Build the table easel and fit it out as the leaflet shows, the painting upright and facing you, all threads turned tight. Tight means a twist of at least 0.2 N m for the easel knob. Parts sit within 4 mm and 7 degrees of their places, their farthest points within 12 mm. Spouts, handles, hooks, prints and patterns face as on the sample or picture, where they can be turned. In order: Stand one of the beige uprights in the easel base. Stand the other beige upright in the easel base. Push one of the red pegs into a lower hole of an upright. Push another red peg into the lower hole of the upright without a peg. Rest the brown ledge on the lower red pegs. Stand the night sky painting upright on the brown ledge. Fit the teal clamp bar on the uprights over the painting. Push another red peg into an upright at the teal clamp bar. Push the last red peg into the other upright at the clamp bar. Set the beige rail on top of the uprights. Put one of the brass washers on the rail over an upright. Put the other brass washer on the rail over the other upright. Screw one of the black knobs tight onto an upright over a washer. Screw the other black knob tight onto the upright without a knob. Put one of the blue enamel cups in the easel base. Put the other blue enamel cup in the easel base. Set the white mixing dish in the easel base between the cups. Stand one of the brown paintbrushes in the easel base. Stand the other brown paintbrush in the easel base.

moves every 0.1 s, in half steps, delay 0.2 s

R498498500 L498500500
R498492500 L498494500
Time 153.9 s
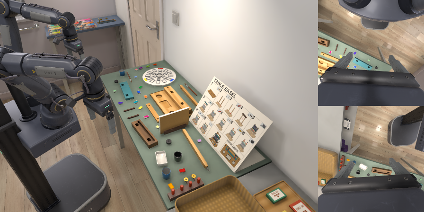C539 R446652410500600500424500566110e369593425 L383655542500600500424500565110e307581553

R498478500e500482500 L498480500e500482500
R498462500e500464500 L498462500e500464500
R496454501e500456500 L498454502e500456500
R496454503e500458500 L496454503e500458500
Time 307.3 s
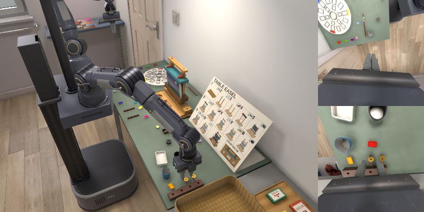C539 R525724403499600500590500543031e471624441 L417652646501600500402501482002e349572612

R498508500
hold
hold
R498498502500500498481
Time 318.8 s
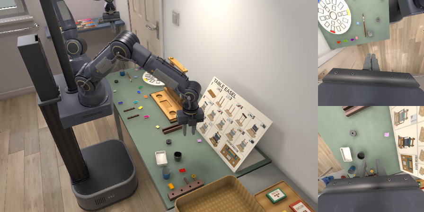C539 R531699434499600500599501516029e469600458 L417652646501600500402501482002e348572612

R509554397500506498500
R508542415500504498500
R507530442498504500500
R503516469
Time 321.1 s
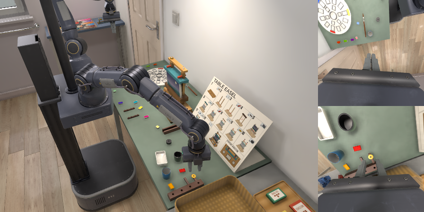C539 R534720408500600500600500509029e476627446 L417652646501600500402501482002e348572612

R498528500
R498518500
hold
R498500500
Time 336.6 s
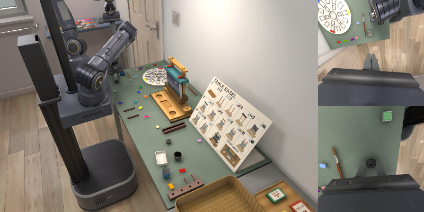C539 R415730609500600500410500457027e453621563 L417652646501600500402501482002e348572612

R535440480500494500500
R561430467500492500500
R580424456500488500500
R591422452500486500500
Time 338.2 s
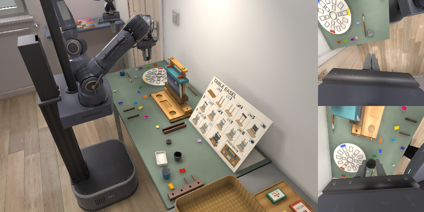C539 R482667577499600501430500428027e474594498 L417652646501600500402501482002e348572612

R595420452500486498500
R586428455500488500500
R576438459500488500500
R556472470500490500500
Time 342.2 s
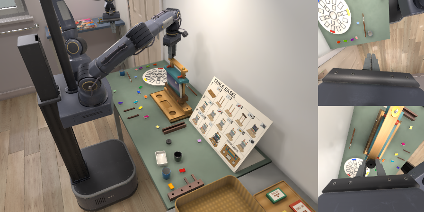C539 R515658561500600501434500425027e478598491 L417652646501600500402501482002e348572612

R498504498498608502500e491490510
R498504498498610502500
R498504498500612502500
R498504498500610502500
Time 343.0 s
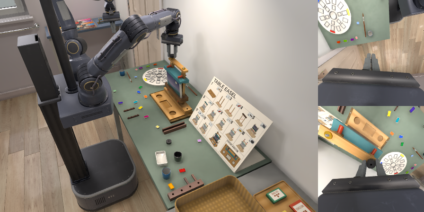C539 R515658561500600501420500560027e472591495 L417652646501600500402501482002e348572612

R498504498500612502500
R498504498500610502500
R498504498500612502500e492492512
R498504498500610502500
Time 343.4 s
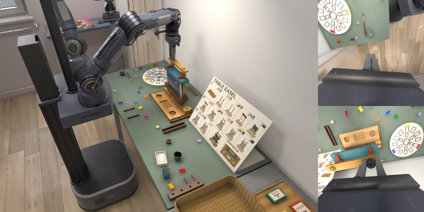C539 R515658561500600500478500598027e469589498 L417652646501600500402501482002e348572612

R498504498500612502500
R498504498500612502500
R498504498500610502500
R498504498500612502500
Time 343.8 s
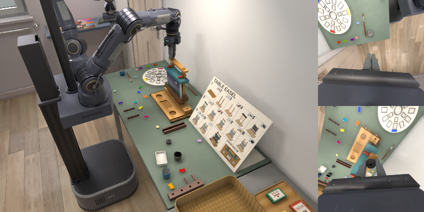C539 R515659561500600500563500577027e466586501 L417652646501600500402501482002e348572612

R498504498500612500500e490494512
R498504498500608500511
R498504498500598500500
R498504498500584500500
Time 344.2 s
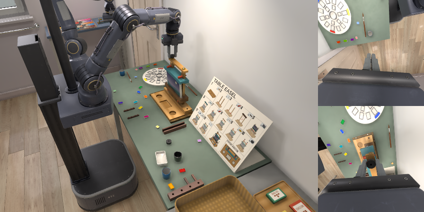C539 R515659561500600500599500517027e464584503 L417652646501600500402501482002e348572612

R498504498502550500500
R498504498502518500500
hold
hold
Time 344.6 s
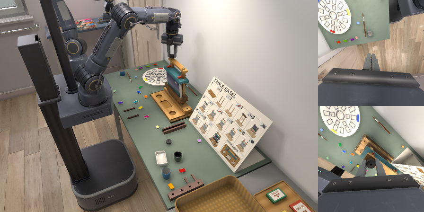C539 R514659561500600500592500460027e461583506 L417652646501600500402501482002e348572612

hold
hold
R498498498
hold
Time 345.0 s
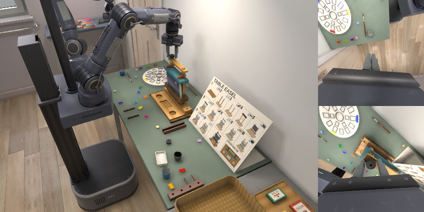C539 R514659561500600501591501459038e461583506 L417652646501600500402501482002e348572612

hold
R498498498500478500500
R498498498500452500500
R500500498500422500500
R500500498500400500500
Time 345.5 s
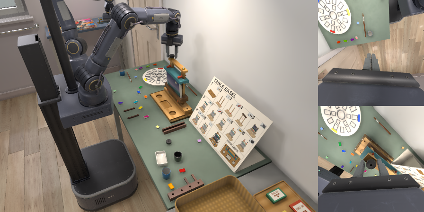C539 R514659561500600501597501475038e462583505 L417652646501600500402501482002e348572612

R498498498502390500500e519512481
R498498498502388500500
R500500498500386500500
R498500498500386500500
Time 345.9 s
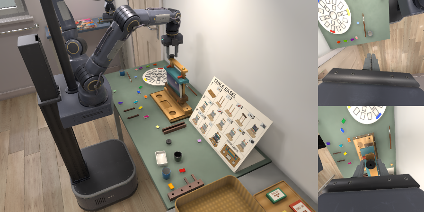C539 R514659561499600501591500541038e464585503 L417652646501600500402501482002e348572612

R498498498502386500500
R498498498502386498500e517514483
R500498498502386498500
R500500498500388500500
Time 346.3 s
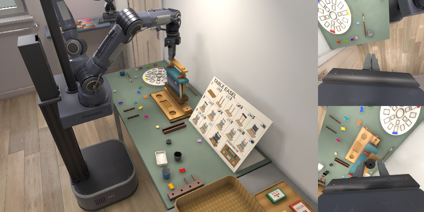C539 R514659561499600501530500595038e467587500 L417652646501600500402501482002e348572612

R498500498500386500500
R498498498500388500500
R498498498502388500500e518518487
R498498498502384500500
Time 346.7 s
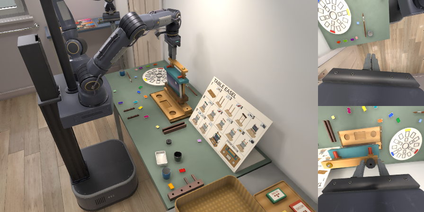C539 R515659561499600500450499587038e471590497 L417652646501600500402501482002e348572612

R498500498502388498500
R498498498500386498500
R498498498500386498500e519522491
R500500500500386500500
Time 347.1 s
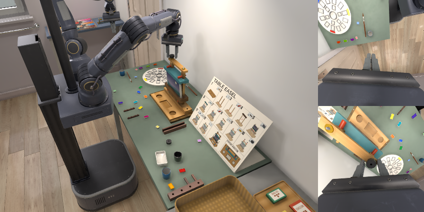C539 R514659561500600501402499521038e474593494 L417652646501600500402501482002e348572612

R500500498500384500500
R498498498502386500500
R496498499502388500500
R498500498502388498500e517522491
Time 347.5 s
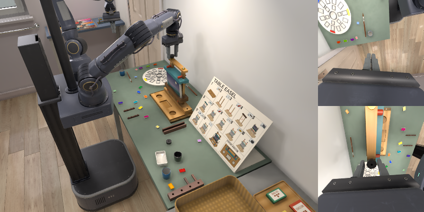C539 R514659561499600500426500433038e478598492 L417652646501600500402501482002e348572612

R500500498502388498500
R500500498500388500500
R498498498500384500500
R498498500502388500487e515524495
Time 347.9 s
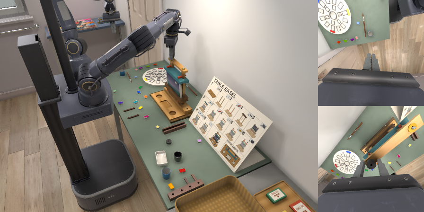C539 R515659561499600501490501401038e480601490 L417652646501600500402501482002e348572612

R498498498502402500500
R498498498500422498500
R498500498500472498500
R498500498500526500500
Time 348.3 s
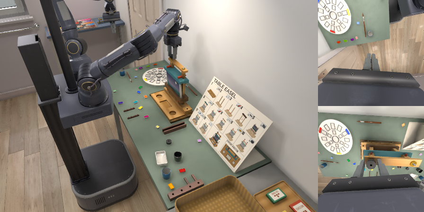C539 R515659561499600501561501421038e483606489 L417652646501600500402501482002e348572612

R498500498500574500500e496492503
R498500498500602500500
R498500498500614502500
R498500498500614502500
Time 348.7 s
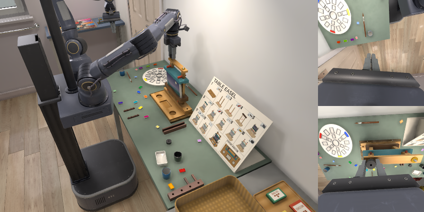C539 R514659561500600500537501407028e482605489 L417652646501600500402501482002e348572612

R498500500500616500500e489484508
R498500500498616500500
R498500498498614502500
R500500498500614502500
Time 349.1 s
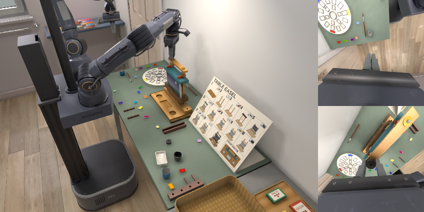C539 R514659561500600501455500411028e479600490 L417652646501600500402501482002e348572612

R498500498500614500500
R498500498498614500500e489486510
R498500498498614502500
R498500498500614502500
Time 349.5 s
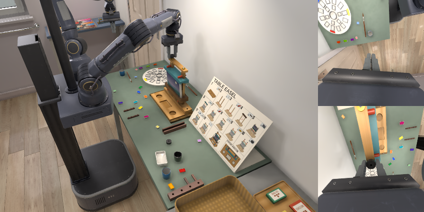C539 R514659561500600500401500485028e476595493 L417652646501600500402501482002e348572612

R498500498500616502500
R498500498500616502500
R498500498500614502500e490490512
R498500498500616502500
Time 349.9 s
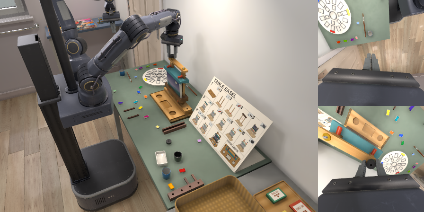C539 R515659561500600501423500563028e472591495 L417652646501600500402501482002e348572612

R498500498500614502500
R498500498500616502500
R498500498500614502500
R498500498500618502500e490492512
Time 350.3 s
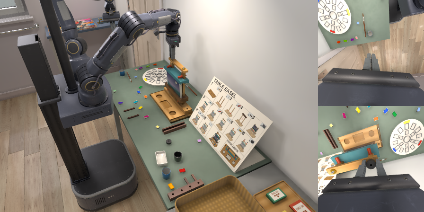C539 R515659561500600500485500599028e470589497 L417652646501600500402501482002e348572612

R498500498500614502500
R500500498500616502500
R498500498500616500500
R498500498500616500500
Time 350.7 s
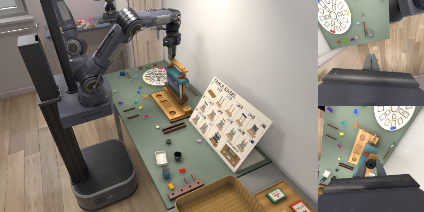C539 R514659561499600500564500577028e467587500 L417652646501600500402501482002e348572612

R498500498500616500500
R500500498500612502510e492494513
R498500498500600502500
R498500498498584500500
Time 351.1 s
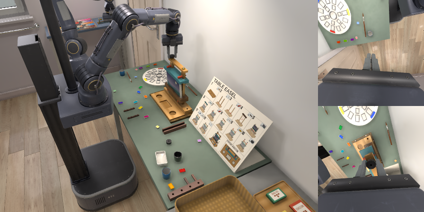C539 R515659561499600501600501492028e463584504 L417652646501600500402501482002e348572612

R498500498498550500500
hold
hold
R498498498502500500500
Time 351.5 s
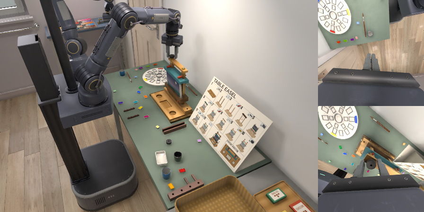C539 R514660561499600500589501454038e461583506 L417652646501600500402501482002e348572612

hold
hold
hold
R500500498500478500500
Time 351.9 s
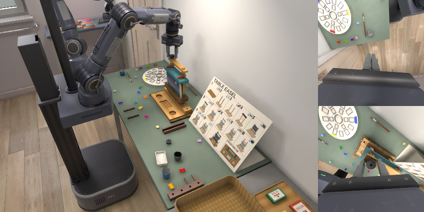C539 R514660561499600501589501454038e461583506 L417652646501600500402501482002e348572612

R500500498500452500500
R498500498500420500500
R498498498500398500500
R498498498502386500500e519512481
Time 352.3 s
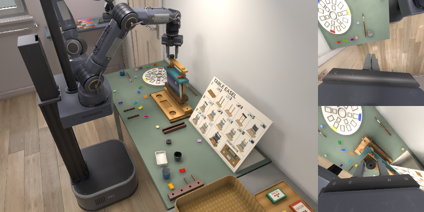C539 R515660561499600501597501476038e462583505 L417652646501600500402501482002e348572612

R500498498502384498500
R499498496502386498500
R498498498500384500500
R498500498500384500500e520516485
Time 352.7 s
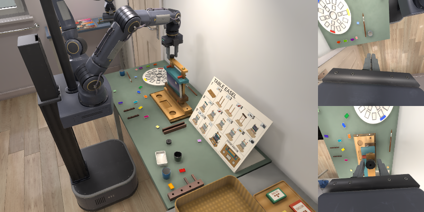C539 R515660561500600501577500563038e466585501 L417652646501600500402501482002e348572612

R498500498500384500500
R500500498502384500500
R498498498502384500500
R498498498500386498500
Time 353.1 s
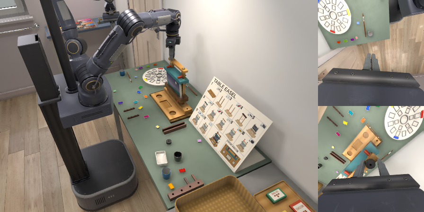C539 R514660561499600500514500599038e468588499 L417652646501600500402501482002e348572612

R498498498500386498500e518520487
R498500498502386500500
R500500498502384500500
R498498498500384500500
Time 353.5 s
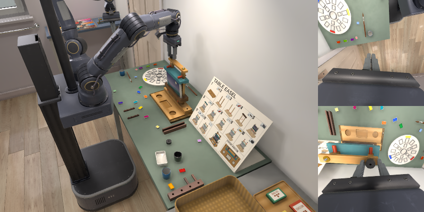C539 R514660561500600500435499576038e471591496 L417652646501600500402501482002e348572612

R498498498500386498500
R498498498500386500500
R498500498502386500500e518522489
R500500498502386500500
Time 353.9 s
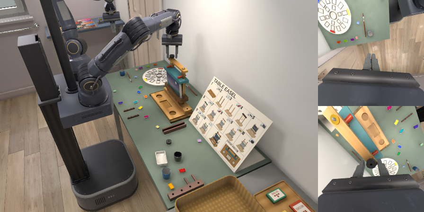C539 R514659561499600500400499491038e475595493 L417652646501600500402501482002e348572612

R500498498502384498500
R498498500500386498500e517522493
R498500498500386498500
R498500498502384500500
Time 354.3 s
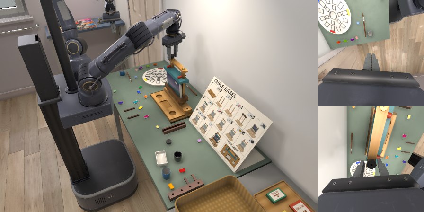C539 R514660561499600500440500420038e479599491 L417652646501600500402501482002e348572612

R498498498500384500500
R498498498500386500500e515524495
R498498500502386500487
R500500498502396500500
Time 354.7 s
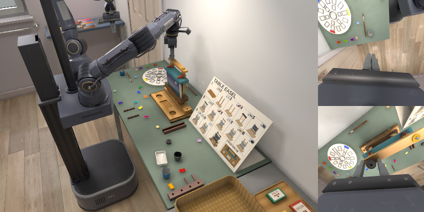C539 R514659561499600500509500400038e481602490 L417652646501600500402501482002e348572612

R498500498502422498500
R498498498500472498500
R498498498500528500500e500500502
R500498498500576500500
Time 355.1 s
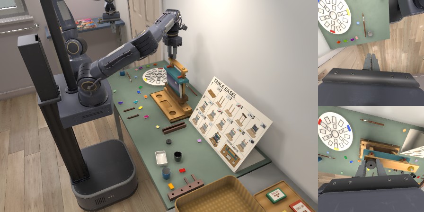C539 R514660561500600501568501427028e483606489 L417652646501600500402501482002e348572612

R500498498500602500500
R498498498498614500500
R498498498498616500500e489484508
R498498498498614500500
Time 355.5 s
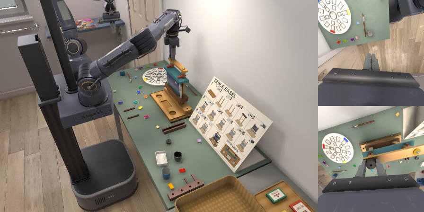C539 R515660561500600501507501400028e481602490 L417652646501600500402501482002e348572612

R498498498498616502500
R498498498498616502500
R498498498498616502500
R496500499498616502500e489486510
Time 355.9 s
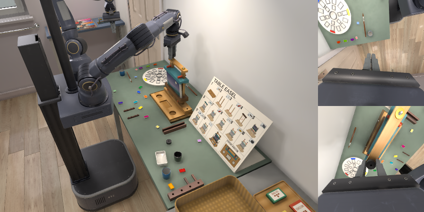C539 R515660561500600501430500428028e478598491 L417652646501600500402501482002e348572612

R496500499498616502500
R498500498498614502500
R498500498500614502500
R498500498500618502500
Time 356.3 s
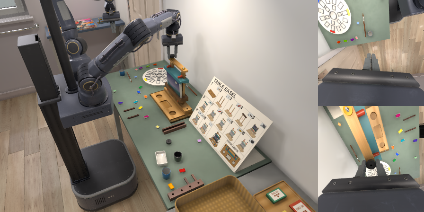C539 R515660561500600501400500494028e476595493 L417652646501600500402501482002e348572612

R498500498500614502500e490490512
R498500498500614502500
R498500498500616502500
R498500498500614502500
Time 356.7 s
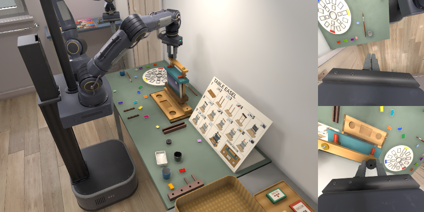C539 R515660561500600500438500578028e471591496 L417652646501600500402501482002e348572612

R498500498500614502500
R498500498500616502500e492492512
R498500498500614502500
R498500498500616502500
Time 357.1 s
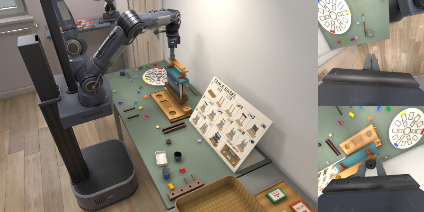C539 R514660561500600500506500600028e469588498 L417652646501600500402501482002e348572612

R498500498500616500500
R498500498500616500500
R500500498500614500500
R500500498500616502500e492494513
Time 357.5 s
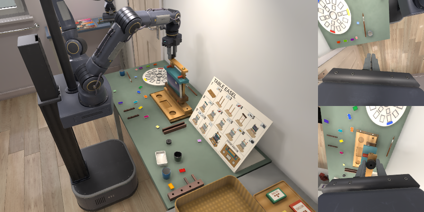C539 R514660561500600500579500561028e466586501 L417652646501600500402501482002e348572612

R500500498500612502510
R498500498500604500509
R498500498500582500500
R498500498500548502500
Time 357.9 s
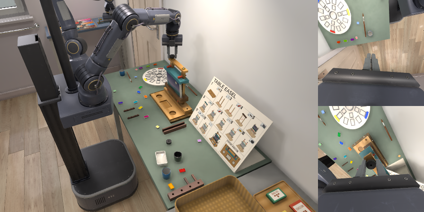C539 R515660561500600501598501482028e463584504 L417652646501600500402501482002e348572612

hold
R498498498500502500500
R498498498
hold
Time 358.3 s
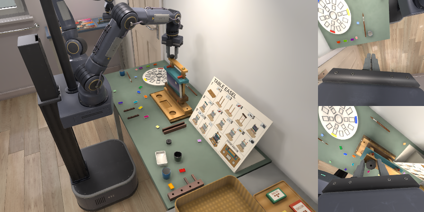C539 R514660561499600501589501454037e461583506 L417652646501600500402501482002e348572612

hold
R500498498500478500500
R500498498500452500500
R498500498500420500500
R498500498502398498500e517510481
R498498498502390500500
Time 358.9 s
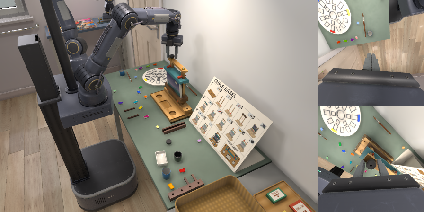C539 R515660561499600500597501477037e463584505 L417652646501600500402501482002e348572612

R499498496500386500500
R498498498500384500500
R498498498502386500500
R498498498502386500500
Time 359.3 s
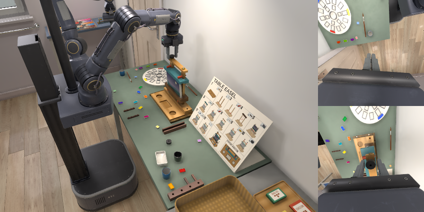C539 R515660561499600500583501556037e466586501 L417652646501600500402501482002e348572612

R498500498502386498500e519516483
R500500498502384498500
R500500498500384500500
R498498498500386500500
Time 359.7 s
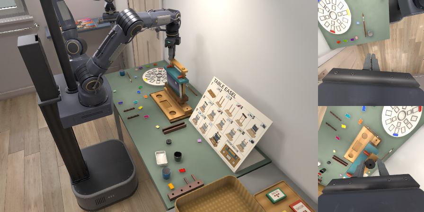C539 R514660561499600501525499597037e468588499 L417652646501600500402501482002e348572612

R498498498500384500500
R498498498502384500500
R498500498502386498500e518520487
R498500498500386498500
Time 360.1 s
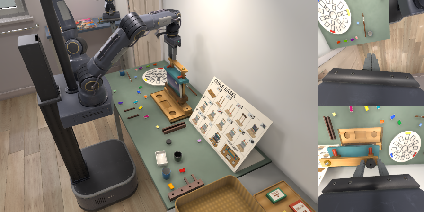C539 R514660561499600500435499576037e472591495 L417652646501600500402501482002e348572612

R498498498500386500500
R500498498500384500500
R500500498502386500500e518520489
R498500498502386500500
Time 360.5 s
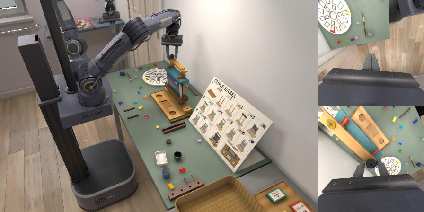C539 R514660561499600500401499512037e475594494 L417652646501600500402501482002e348572612

R498498498502386498500
R498498500502386498500e517522493
R498498498500384498500
R498500498500386500500
